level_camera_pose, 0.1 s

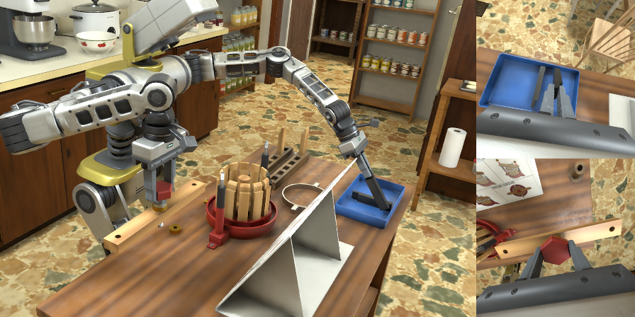R -127 485 832, 0 100 0, -50 0 -87, 48. L 441 633 1263, 52 80 -31, -51 0 -86, 8. Base. Camera 764, 3 44 90, 100 -7 0
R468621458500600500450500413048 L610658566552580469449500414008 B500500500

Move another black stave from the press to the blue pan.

R468621458500600500450500413038 L610660566552580469449500414000
